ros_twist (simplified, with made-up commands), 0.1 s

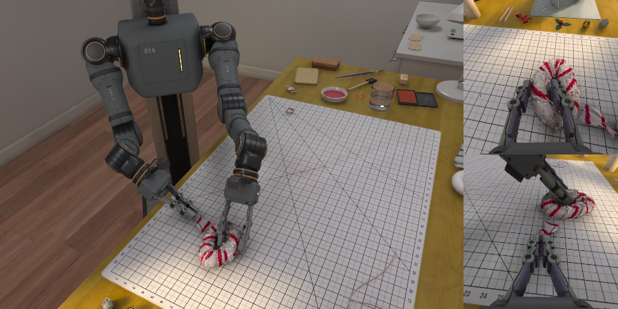R 667 -2 23, 50 68 -54, 81 -59 1, 3. L 801 81 35, 65 -39 -66, -51 -86 0, 38. Camera 1368 -20 730, -78 15 -61, 22 97 -4

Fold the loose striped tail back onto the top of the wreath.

right_twist: {linear: {x: 0.032, y: 0.014, z: 0.075}, angular: {x: -0.01, y: 0.00, z: 0.03}}
right_gripper: {position: 0.000}
left_twist: {linear: {x: 0.000, y: 0.000, z: 0.000}, angular: {x: 0.00, y: 0.00, z: 0.00}}
left_gripper: {position: 0.033}
